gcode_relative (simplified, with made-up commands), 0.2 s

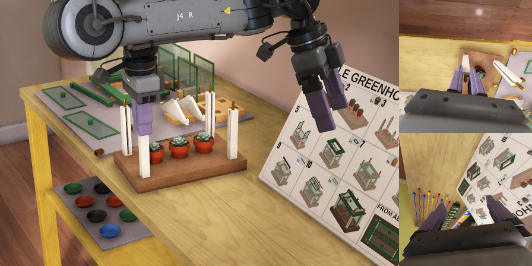R 406 -304 261, 32 -22 -92, 56 83 0, 94. L 106 -34 142, 0 0 -100, -23 97 0, 17. Base. Camera -17 -1251 688, 18 89 -42, 98 -20 0

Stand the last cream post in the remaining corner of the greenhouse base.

T2 G91 G1 X0.2 Y-0.6 Z-3.9 A0.0 B0.0 C0.0 S0.2
